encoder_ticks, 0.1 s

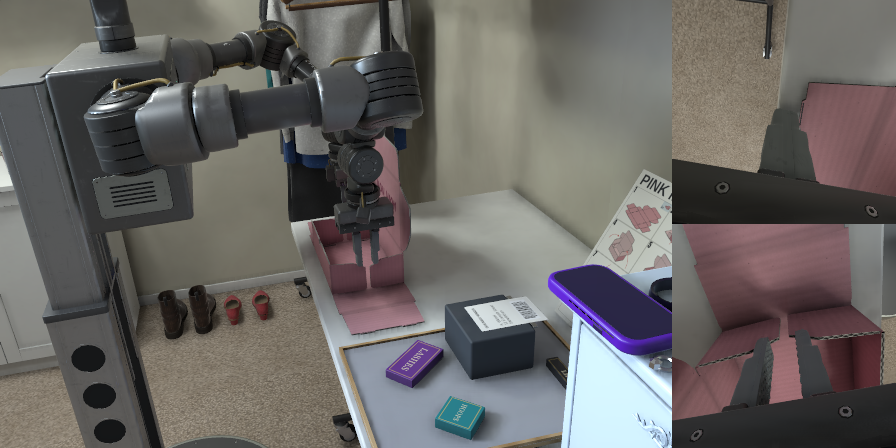R joints 95 9 -116 106 -65 -2 96, 450 -81 896, 0 0 -100, -100 1 0, 22. L joints 92 40 -124 99 -56 -1 -41, 499 322 845, -1 -4 -100, -14 -99 4, 0. Torso joints 774. Base. Camera 188 -1186 1491, 17 90 -41, 97 -22 -8
3131,2150,732,3258,1309,2027,3146,22,3097,2505,642,3170,1406,2033,1578,0,774,0,0,2048

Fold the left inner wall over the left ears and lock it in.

3121,2151,726,3251,1315,2021,3139,25,3074,2492,642,3145,1420,2027,1570,0,774,0,0,2048
